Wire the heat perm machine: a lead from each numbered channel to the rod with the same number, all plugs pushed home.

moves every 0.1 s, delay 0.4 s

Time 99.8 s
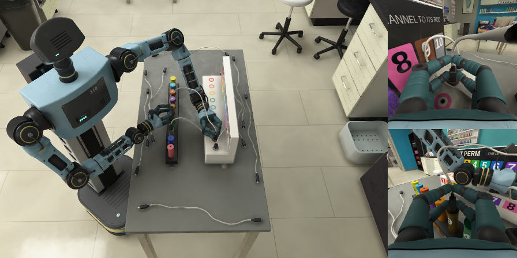C554 R468793487570503572571502430000t519493629i519507629m481513631r481488631e375786394 L521797454536507407407502464000t518506628i519492629m481489631r481513630e471736546

R500486499501499497500i500505501m500503500r500496500
R500485499501499497500i500501500m500501500r500499500
R500485499501499497500i500499500m500499500
R501487499
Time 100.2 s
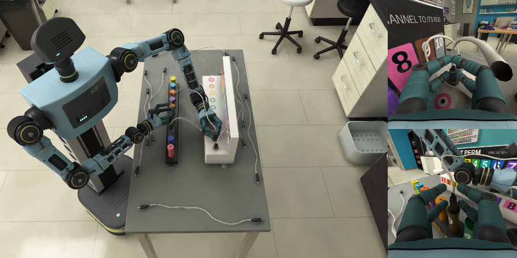C554 R468793488570504571571502430021t519481631i519518631m481519631r481482631e375786394 L521797454536507407407502464000t518506628i519492629m481489631r481513630e471736546

R501491499501500498500i500499500
hold
hold
hold
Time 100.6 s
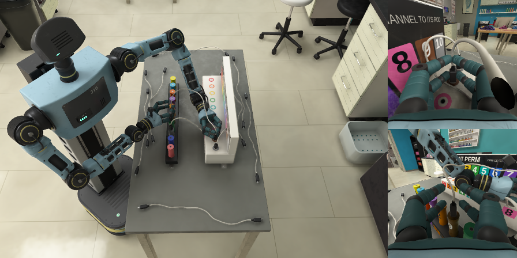C554 R468788488569501572572500431025t519480631i519521631m481520631r481480631e376785393 L521797454536507407407502464000t518506628i519492629m481489631r481513630e471736546

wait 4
R501501498
hold
hold
hold
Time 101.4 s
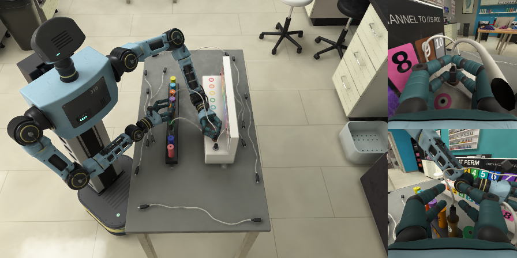C554 R468786488569500572572500431024t519480631i519520631m481520631r481480631e376785393 L521797454536507407407502464000t518506628i519492629m481489631r481513630e471736546

Rm500493500r500507500
Rm500484495r500516495
Rm500484494r500516494
Rm500485494r500515494
Rm500485492r500515492
hold
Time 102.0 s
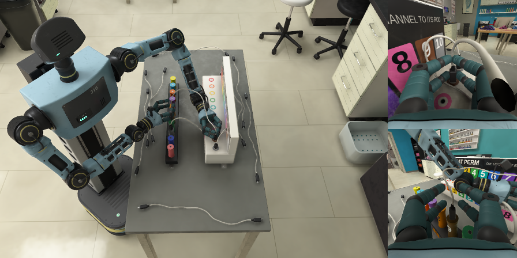C554 R468786487569500572572500431024t519480631i519520631m481517631r481483631e376785393 L521797454536507407407502464000t518506628i519492629m481489631r481513630e471736546

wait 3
R500504499
R500507499
R500509499
R500511499
R500512499
R500512498
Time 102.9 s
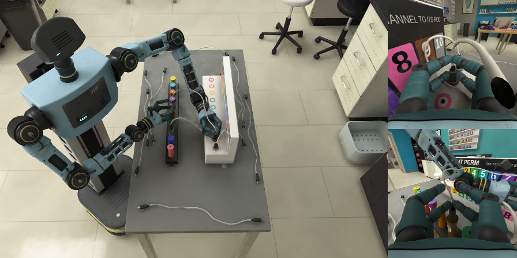C554 R468786487569499572572500431024t519480631i519520631m481509628r481492628e376785393 L521797454536507407407502464000t518506628i519492629m481489631r481513630e471736546

hold
hold
hold
hold
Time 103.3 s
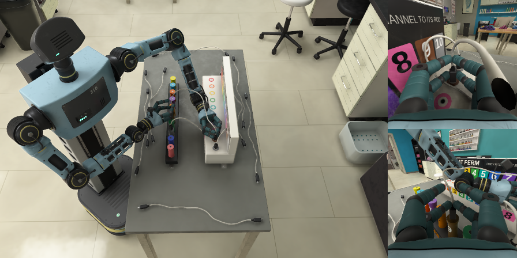C554 R468787488569498572572500431024t519480631i519520631m481509628r481492628e376785394 L521797454536507407407502464000t518506628i519492629m481489631r481513630e471736546

R501507499t500501500m500490495r500509496
R501504499t500498500i500502500m500516503r500482504 L499504499t500485492i500527482m500533479r500467480
R501501499m500519504r500479504 L499502499t500497498i500512493m500517491r500482491
R501499499m500520504r500477504 Lt500509503i500494501m500498499r500500499
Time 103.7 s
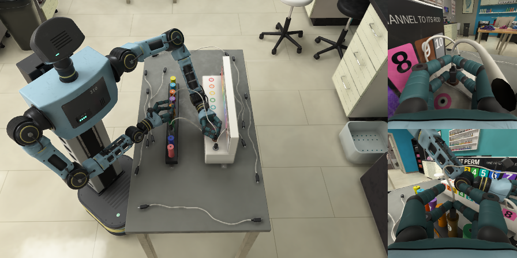C554 R468788487569498572572500431024t519480631i519520631m481509628r481493628e376786394 L521797454536507407407502464000t518506628i519492629m481489631r481513630e471736546

Rm500511502r500488502 Lt500513503i500489502m500492500r500506500
Rm500500499r500499500 Lt500514503i500487502m500490500r500506500
R498499498m500495499r500505499 L498499500t500508502i500489502m500491501r500506501
R495499496 L495496507501500500500t500502501i500495501m500496501r500502501
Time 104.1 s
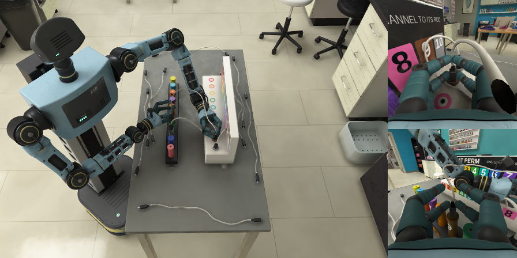C554 R468789487569500572572500431026t519479631i519521631m481517630r481484630e376786394 L521797454536507407407502464000t518507628i519492629m481489631r481514630e471736546

R491498493 L492493516i500499500m500500501
R486496488499500501500r500502500 L487490527504500501500i500501500m500501500
R483494483498500502500 L484486537506500502500
R479489480496500504500 L480482547512500505500
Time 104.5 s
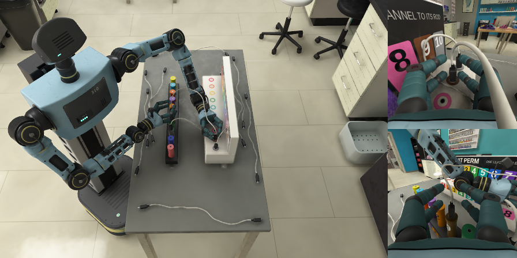C554 R469788487569500572572500431028t519478631i519522631m481525631r481474632e376786393 L522798454536508407407501464023t518520631i519481631m481481631r481519631e471736546

R478485478494500506500 L478478553516500506500
R477483477492500507500 L477477557520500508500
R478484478491500508500 L479478557521500509500
R478485478490500509500 L484481554522501509500
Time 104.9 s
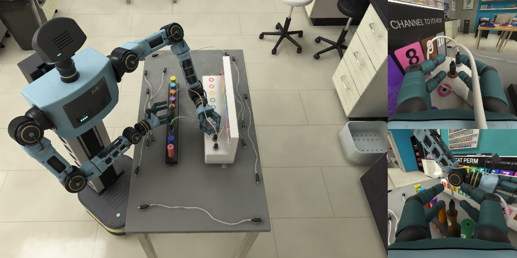C554 R465787484569501572572500431028t519478631i519522631m481522631r481477631e373786389 L519795462536512408407501464023t518520631i519480631m481480631r481520631e469728549

R479486478490500510500e509477467 L490483551522501509500
R480483475488498510500e514469463 L495486548521502508500
R481480471485497510500e519460459 L497488544518502507500
R485476466482495508500e523447456 L497490536511503504500
